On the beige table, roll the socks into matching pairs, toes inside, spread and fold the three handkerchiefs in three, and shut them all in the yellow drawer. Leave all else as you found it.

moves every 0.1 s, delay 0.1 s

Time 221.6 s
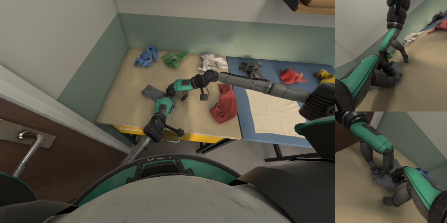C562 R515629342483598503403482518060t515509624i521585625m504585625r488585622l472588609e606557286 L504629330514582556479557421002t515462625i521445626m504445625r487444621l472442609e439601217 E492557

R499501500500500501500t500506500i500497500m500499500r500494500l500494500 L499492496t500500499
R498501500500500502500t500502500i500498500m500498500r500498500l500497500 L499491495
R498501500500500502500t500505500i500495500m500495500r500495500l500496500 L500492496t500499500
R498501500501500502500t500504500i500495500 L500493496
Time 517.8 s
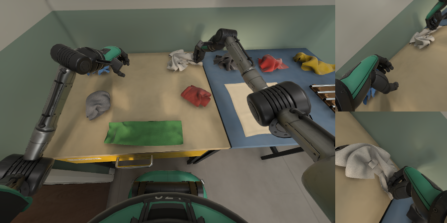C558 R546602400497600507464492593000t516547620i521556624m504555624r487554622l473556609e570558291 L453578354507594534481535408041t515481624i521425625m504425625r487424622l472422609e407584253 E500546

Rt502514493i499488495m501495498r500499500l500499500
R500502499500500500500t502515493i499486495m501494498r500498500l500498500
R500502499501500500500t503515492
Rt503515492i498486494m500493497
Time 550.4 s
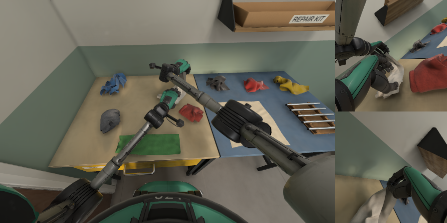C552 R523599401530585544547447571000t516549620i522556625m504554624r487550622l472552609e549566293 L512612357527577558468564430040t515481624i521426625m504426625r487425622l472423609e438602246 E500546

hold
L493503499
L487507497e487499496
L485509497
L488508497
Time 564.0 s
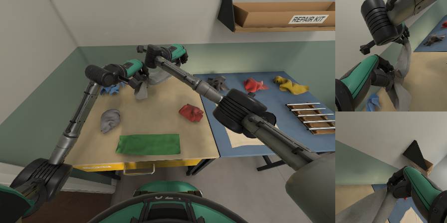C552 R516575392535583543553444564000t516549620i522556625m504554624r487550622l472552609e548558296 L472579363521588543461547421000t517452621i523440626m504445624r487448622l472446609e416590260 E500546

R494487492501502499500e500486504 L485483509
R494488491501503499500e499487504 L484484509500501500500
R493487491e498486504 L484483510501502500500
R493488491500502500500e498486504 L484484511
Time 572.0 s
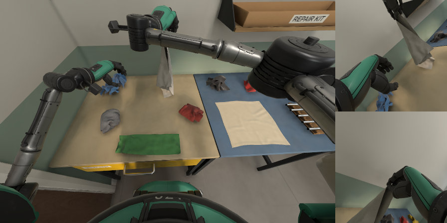C552 R499540382527569567526428565000t515549620i522555625m504554625r487550622l472552609e560531302 L448577357522585548464553423042t515482624i521425625m504425625r487425622l472422610e403588245 E500546

R491498501 L519501489502483500500
R492498501499502501500 L518501490502483500500
R492498502500502501500 L518502491501482500500
R492498501500503500500 L518502491501482500500
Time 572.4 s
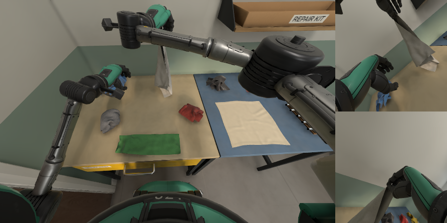C552 R496539382529571565528429565000t515549620i522555625m504554625r487550622l472552609e554531302 L455578353510583554483555418042t515482624i521425625m504425625r487425622l472422610e416597241 E500546

R492498501499503500500 L517502492501483500500
R493499501e487494498 L516502493501483501500e532508498
R494499501499502501500e489491498 L515501495502483500500e521504502
R495499501e491491498 L513501495503486495500e510502501
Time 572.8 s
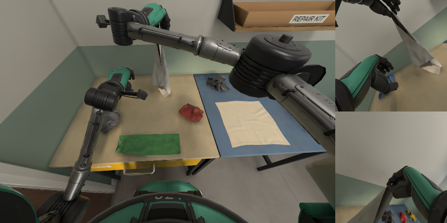C552 R492539383530571563531430565000t515549620i522555625m504554625r487550622l472552609e548530301 L461580350497583556504556417042t515482624i521425625m504425625r487425622l472422610e432602240 E500546

R495500500500502500500e492494499 L511502496504489489500e504502497
R495499500 L509503496505491486500e501501495
R495499500500501500500 L510503496506491486500e501501495
R496499501 L510503496506491486500e501501496
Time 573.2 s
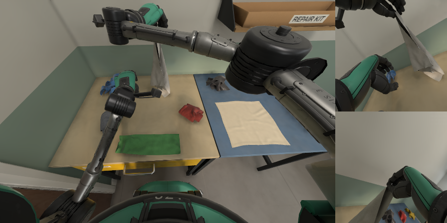C552 R490539383532572562533430564000t515549620i522555625m504554625r487550622l472552609e545527301 L466580349497580560525559423042t515482624i521425625m504425625r487425622l472422610e435603239 E500546

R496499501499501501500 L510502496505491486500e501500498
R497499501 L510502497505492486500e501500499
R496500500500501500500 L510502497506492486500e501500500
R496501500500501500500 L509504496506491485500e501501500
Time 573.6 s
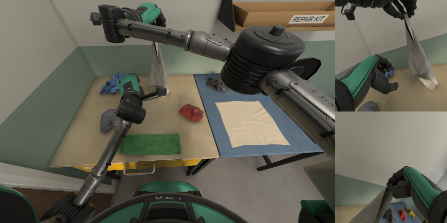C552 R489539383532573561534431564000t515549620i522555625m504554625r487550622l472552609e542527300 L470581348505574567546558433042t515482624i521425625m504425625r487425622l472422610e435603238 E500546

R496500500500501500500 L509503496505491485500e501500502
R496499500500501500500 L509502497505492486500e501499504
R496499500500501500500 L509502497506492486500e501499505
R497500500 L509503497506491486500e502499506
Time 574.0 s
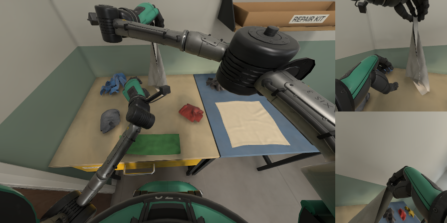C552 R487539383533573560535431564000t515549620i522555625m504554625r487550622l472552609e539527300 L474582346511567573565551444042t515482624i521425625m504425625r487425622l472422610e436603239 E500546

R497500500499501500500 L509503498505491485500e503499507
R497499500 L508502498505491485500e503499508
R497500500500501501500 L508502497505491486500e502499509
R498500501500501501500 L508502497506492486500e503499509
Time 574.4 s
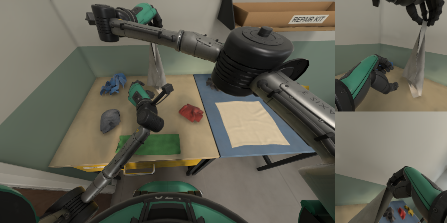C552 R486539384534573559536432564000t515549620i522555625m504554625r487550622l472552609e537527299 L477583346514558580581540457042t515482624i521425625m504425625r487425622l472422610e437603241 E500546

R498500500500501500500 L507503498506492486500e503499509
R498499500500501500500 L507503499505491485500e504498510
R498499500500501500500 L506502499505491485500e506498511
L506502499505491485500e510499506
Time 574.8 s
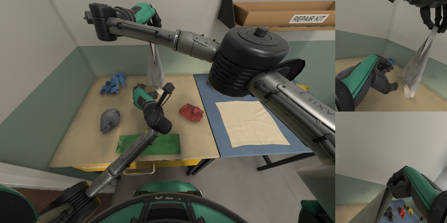C552 R485539384534573559537432563000t515549620i522555625m504554625r487550622l472552609e535527298 L480584345515548586592525470042t515482624i521425625m504425625r487425622l472422610e438602245 E500546

R499501500499502500500 L506504498505492486500
L506502499505492486500
L505502499505492487500
L503501499503494491500
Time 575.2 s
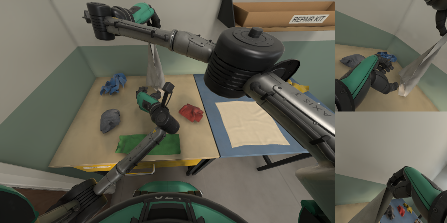C552 R484539384535574557538433563000t515549620i522555625m504554625r487550622l472552609e532527297 L482585345513538591598508483042t515482624i521425625m504425625r487425622l472422610e443602246 E500546

hold
R500500500
hold
hold
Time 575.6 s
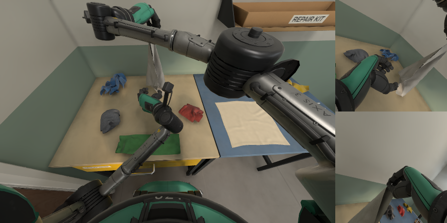C552 R485539384535574557538433563000t515549620i522555625m504554625r487550622l472552609e532527297 L483585345511535593599500489042t515482624i521425625m504425625r487425622l472422610e446602245 E500546

hold
hold
hold
L501499509
L502499518
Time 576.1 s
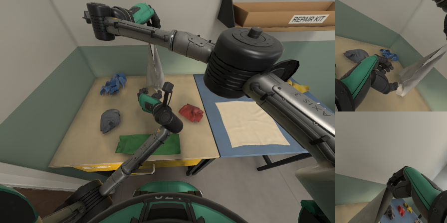C552 R484539384535574557538433563000t515549620i522555625m504554625r487550622l472552609e532527297 L483585345511535593599500488042t515482624i521425625m504425625r487425622l472422610e446602245 E500546

L504499523
L504499522
L504498521
L503498520
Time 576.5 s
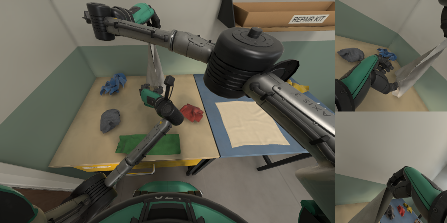C552 R484539384535574557538433563000t515549620i522555625m504554625r487550622l472552609e532527297 L484585353511535593599500489042t515482624i521425625m504425625r487425622l472422610e449601250 E500546

L502498513e501496511
hold
hold
L500500499
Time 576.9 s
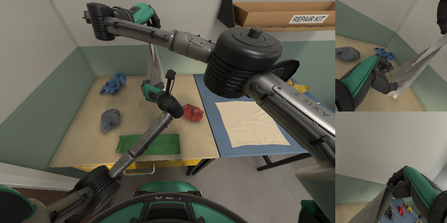C552 R484539384535574557538433563000t515549620i522555625m504554625r487550622l472552609e532527297 L485584359511535593599500489042t515482624i521425625m504425625r487425622l472422610e451599255 E500546

L500501500t500499500i500501500m500501500r500501500l500501500
L501504505
L502507509
L502509512t501495500i500501500m500501500
